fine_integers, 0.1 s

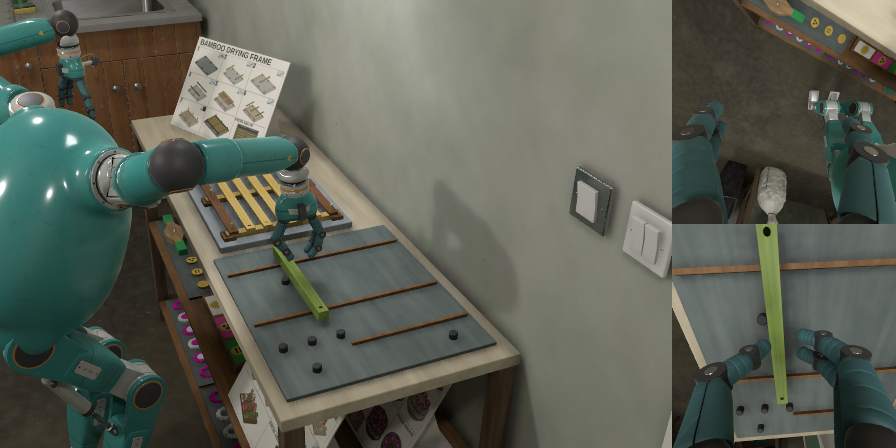R 317 -487 91, 4 -2 -100, 93 -37 5, 28, tips 0 -23 145, 12 22 147, -12 22 147. L 290 404 190, 0 0 -100, 0 -100 0, 126, tips 0 75 145, 12 -74 147, -12 -74 147. Base. Camera -638 -1576 958, 61 63 -48, 72 -70 0
31740,-48673,9094,25639,17431,410,2755,0,-2301,14515,1152,2161,14658,-1151,2166,14656,29046,40407,19010,-31386,-7,9,12610,0,7514,14544,1152,-7404,14655,-1151,-7404,14655,0,0,0

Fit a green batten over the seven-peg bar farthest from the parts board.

29860,-51315,7494,25620,17429,360,2755,0,-2255,14511,1151,2142,14649,-1151,2176,14650,29061,40400,19042,-31378,-6,1,12610,0,7515,14544,1152,-7404,14655,-1151,-7404,14655,9,18,-2
